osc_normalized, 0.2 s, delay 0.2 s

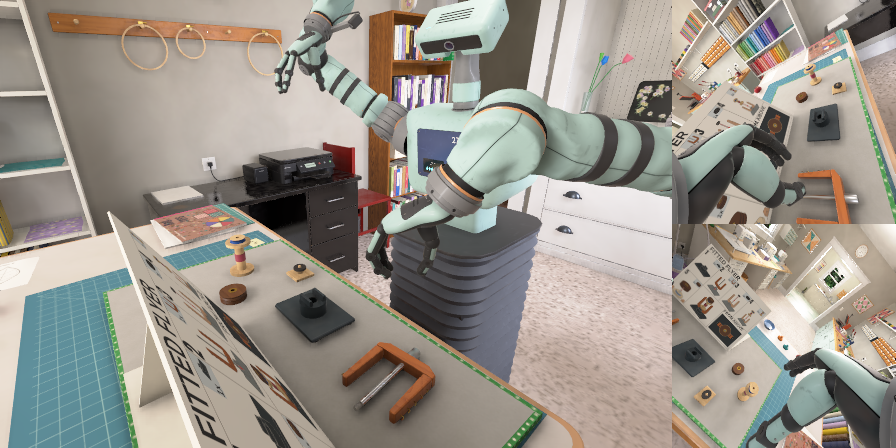R 427 -147 429, 0 0 -100, 100 0 0, 81, tips 13 -10 103, 18 89 104, 3 90 105. L 539 267 199, -13 -6 -99, -67 74 4, 32, tips 13 -18 104, 18 -61 105, 4 -63 105. Base. Camera 851 541 426, -55 -75 -37, -80 60 -3

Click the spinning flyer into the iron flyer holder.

[0.000, 0.000, 0.000, 0.000, 0.000, 0.000, -1.00, 0.000, 0.000, 0.000, 0.000, 0.000, 0.000, 0.000, 0.000, 0.000, 0.016, 0.068, -0.206, -0.020, 0.027, -0.224, 0.09, 0.000, 0.000, 0.000, 0.000, 0.000, 0.000, 0.000, 0.000, 0.000, 0.000, 0.000, 0.000]
